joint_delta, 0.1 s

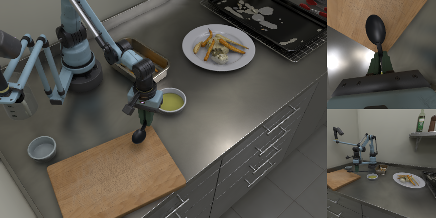R joints 41 19 127 -2 89 -117, 284 -258 84, -1 -3 -100, -97 25 0, 11. Camera 404 -938 942, -6 65 -76, 100 8 -1

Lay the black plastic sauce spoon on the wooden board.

R570551485499496452489
